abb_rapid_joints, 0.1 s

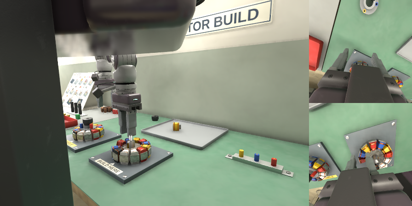R joints -30 40 49 96 -1 -5 72, 297 -54 73, 0 0 -100, -67 -74 0, 31. L joints -10 66 22 51 0 41 -9, 562 107 111, 0 0 -100, -32 -95 0, 71. Torso joints 859. Base. Camera -258 -197 259, 98 10 -17, 9 -100 -2
T_ROB_R: MoveAbsJ [-29.5,40.3,49.4,95.6,-0.7,-5.1,72.3], vmax, fine, tool0;
T_ROB_R: g_MoveTo 31.0;
T_ROB_L: MoveAbsJ [-9.5,66.0,22.0,51.2,-0.3,41.0,-8.9], vmax, fine, tool0;
T_ROB_L: g_MoveTo 71.2;
Set_torso [858.6];
Set_base [0.0,0.0,0.0];

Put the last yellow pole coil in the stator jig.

T_ROB_R: MoveAbsJ [-19.1,41.9,46.5,91.6,-0.6,0.1,71.4], vmax, fine, tool0;
T_ROB_R: g_MoveTo 34.0;
